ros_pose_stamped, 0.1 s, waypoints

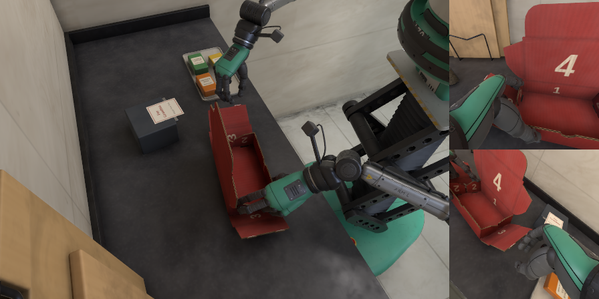R 500 -118 88, -9 18 -98, 87 49 1, 23, tips 15 28 124, 24 65 126, 6 66 126, -10 40 66, -22 39 60. L 493 176 48, 37 -46 -81, -84 -53 -9, 96, tips 15 10 123, 24 -108 123, 6 -106 125, -10 -40 66, -21 -39 60. Base. Camera 632 571 743, -9 -61 -79, -99 15 0
right_pose: {position: {x: 0.4999, y: -0.1176, z: 0.0877}, orientation: {x: -0.503, y: -0.858, z: -0.055, w: 0.087}}
right_gripper: {position: 0.0226}
right_thumb: {thumb_x: 0.0153, thumb_y: 0.0279, thumb_z: 0.1242}
right_index: {index_x: 0.0236, index_y: 0.0653, index_z: 0.1256}
right_middle: {middle_x: 0.0059, middle_y: 0.0658, middle_z: 0.1255}
right_ring: {ring_x: -0.0097, ring_y: 0.0401, ring_z: 0.0658}
right_little: {little_x: -0.0216, little_y: 0.0387, little_z: 0.0596}
left_pose: {position: {x: 0.4934, y: 0.1763, z: 0.0477}, orientation: {x: 0.826, y: -0.471, z: 0.290, w: 0.112}}
left_gripper: {position: 0.0960}
left_thumb: {thumb_x: 0.0152, thumb_y: 0.0104, thumb_z: 0.1227}
left_index: {index_x: 0.0239, index_y: -0.1084, index_z: 0.1232}
left_middle: {middle_x: 0.0062, middle_y: -0.1065, middle_z: 0.1252}
left_ring: {ring_x: -0.0100, ring_y: -0.0403, ring_z: 0.0659}
left_little: {little_x: -0.0213, little_y: -0.0391, little_z: 0.0598}
base: {forward: 0.0000, left: 0.0000, turn_left: 0.000}

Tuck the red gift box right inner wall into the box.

right_pose: {position: {x: 0.5037, y: -0.1182, z: 0.0705}, orientation: {x: -0.502, y: -0.859, z: -0.054, w: 0.087}}
right_gripper: {position: 0.0230}
right_thumb: {thumb_x: 0.0153, thumb_y: 0.0280, thumb_z: 0.1241}
right_middle: {middle_x: 0.0064, middle_y: 0.0657, middle_z: 0.1255}
right_ring: {ring_x: -0.0098, ring_y: 0.0401, ring_z: 0.0656}
right_little: {little_x: -0.0212, little_y: 0.0391, little_z: 0.0593}
left_pose: {position: {x: 0.4936, y: 0.1772, z: 0.0393}, orientation: {x: 0.831, y: -0.466, z: 0.278, w: 0.122}}
left_gripper: {position: 0.0877}
left_thumb: {thumb_x: 0.0145, thumb_y: 0.0065, thumb_z: 0.1236}
left_index: {index_x: 0.0178, index_y: -0.1089, index_z: 0.1223}
left_middle: {middle_x: 0.0062, middle_y: -0.1057, middle_z: 0.1254}
left_ring: {ring_x: -0.0097, ring_y: -0.0402, ring_z: 0.0655}
left_little: {little_x: -0.0210, little_y: -0.0391, little_z: 0.0599}
base: {forward: -0.0001, left: 0.0000, turn_left: 0.000}
